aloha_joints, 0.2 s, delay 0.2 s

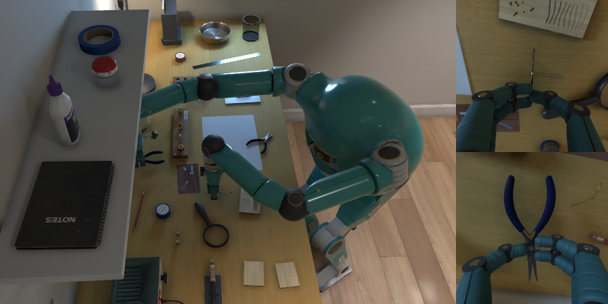R joints 112 55 -57 41 -100 97 113, 697 -345 31, 0 2 -100, 23 97 2, 9, tips 0 -15 129, 12 12 131, -12 10 130. L joints 118 23 -63 74 -99 99 138, 534 -86 27, 1 -1 -100, 46 89 -1, 0, tips 0 5 132, 12 -7 133, -12 -7 133. Torso joints 277. Base. Camera 1008 780 1294, -36 -58 -73, -86 51 1
[2.060, 0.402, -1.099, 1.290, -1.728, 1.734, 2.404, 0.00, 0.000, 0.005, 0.132, 0.012, -0.007, 0.133, -0.012, -0.007, 0.133, 1.947, 0.960, -0.997, 0.713, -1.752, 1.696, 1.973, 0.07, 0.000, -0.015, 0.129, 0.012, 0.012, 0.131, -0.012, 0.010, 0.130, 0.277, 0.000, 0.000, 0.000]

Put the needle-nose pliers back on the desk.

[2.057, 0.398, -1.101, 1.292, -1.730, 1.730, 2.409, 0.00, 0.000, -0.011, 0.120, 0.012, 0.008, 0.122, -0.012, 0.007, 0.123, 1.951, 0.948, -1.003, 0.690, -1.758, 1.693, 1.965, 0.00, 0.000, -0.010, 0.127, 0.012, 0.007, 0.128, -0.012, 0.007, 0.128, 0.278, 0.000, 0.000, 0.000]
